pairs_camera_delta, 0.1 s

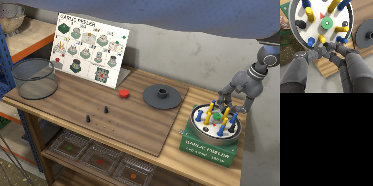R 354 58 926, -25 68 69, -60 -67 44, 0, tips 0 -10 173, 15 15 178, -15 -3 172. Camera 752, 7 -78 -63

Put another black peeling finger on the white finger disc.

position x=-1 y=-1 z=-2 rotation rx=+0.1 ry=+0.0 rz=+0.0 thumb thumb_x=+0 thumb_y=+19 thumb_z=-10 index index_x=+0 index_y=-19 index_z=-8 middle middle_x=+0 middle_y=-10 middle_z=-5
